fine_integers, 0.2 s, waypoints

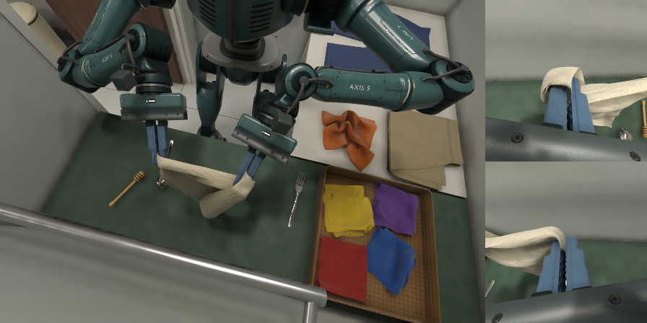R 500 -82 1113, 84 19 -50, 22 -98 0, 4. L 520 85 1110, 81 -31 -50, -35 -94 1, 2. Base. Camera 638 89 1530, -36 -2 -93, -17 99 5
49991,-8205,111341,-26147,-2898,-15022,389,52027,8545,111031,25283,-4532,14599,217,0,0,0

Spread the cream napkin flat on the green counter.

50208,-8336,111732,-26168,-2604,-15175,63,52090,8730,110743,25616,-4404,14617,0,-1,-5,1
